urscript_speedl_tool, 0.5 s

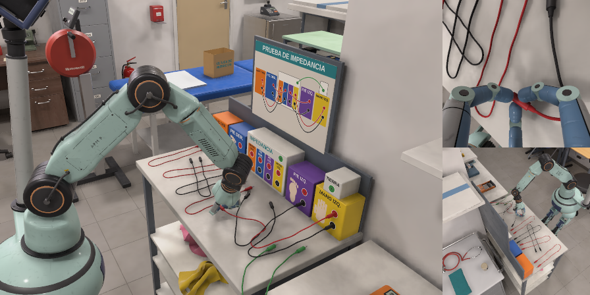R 3 793 1071, -20 87 45, 38 49 -78, 10, tips 0 -13 132, 11 5 132, -13 6 132. Camera 1677, 0 47 88, 100 -1 0

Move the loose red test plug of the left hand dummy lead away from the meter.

speedl(in_tool([-0.039, 0.026, 0.020, 0.01, -0.09, -0.15]), a=5)
rq_move(255)
set_thumb([0.000, 0.000, 0.000])
set_index([0.000, 0.000, 0.000])
set_middle([0.000, 0.000, 0.000])
